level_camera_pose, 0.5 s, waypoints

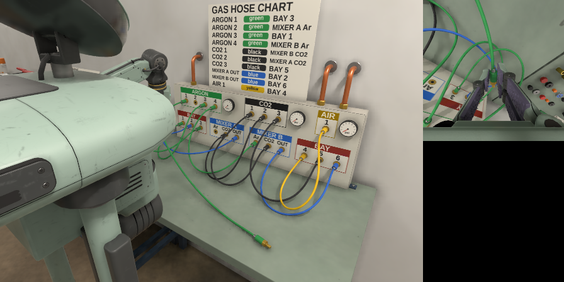R -197 350 959, -1 98 20, -100 0 -7, 15. Base. Camera 519, 0 41 91, 100 1 0
R451588490499598520400500493015 B500500500

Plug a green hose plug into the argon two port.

R467575515510598518412500548000
